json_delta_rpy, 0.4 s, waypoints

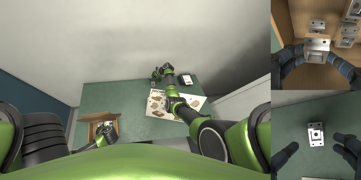R 659 -195 92, 14 0 -99, 0 -100 0, 61, tips 0 -40 145, 12 39 146, -12 39 147. L 212 229 107, 42 6 -91, -15 99 0, 33, tips 0 25 144, 12 -25 146, -12 -25 147. Base. Head 0 62. Camera 97 1 937, 47 0 -88, 0 -100 0

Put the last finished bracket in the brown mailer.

{"right": {"position": {"x": 1.1, "y": 0.6, "z": -54.5}, "rotation": {"roll": 0.0, "pitch": 0.1, "yaw": 0.5}, "grip": 0.39, "thumb": {"thumb_x": 0.0, "thumb_y": 5.0, "thumb_z": 0.0}, "index": {"index_x": 0.0, "index_y": -5.3, "index_z": 0.0}, "middle": {"middle_x": 0.0, "middle_y": -4.3, "middle_z": 0.0}}, "left": {"position": {"x": 13.7, "y": 1.7, "z": -48.8}, "grip": 0.15, "thumb": {"thumb_x": 0.0, "thumb_y": -29.3, "thumb_z": -12.4}, "index": {"index_x": 0.0, "index_y": 24.3, "index_z": -9.3}, "middle": {"middle_x": 0.0, "middle_y": 25.3, "middle_z": -9.4}}}
